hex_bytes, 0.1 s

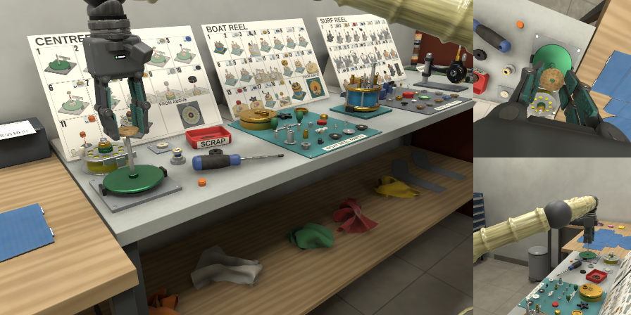R -202 186 601, 0 100 0, -80 0 -60, 40. Base. Camera 313, -1 39 92, 100 3 0

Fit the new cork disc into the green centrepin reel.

7FE800831800800800BA7800800800
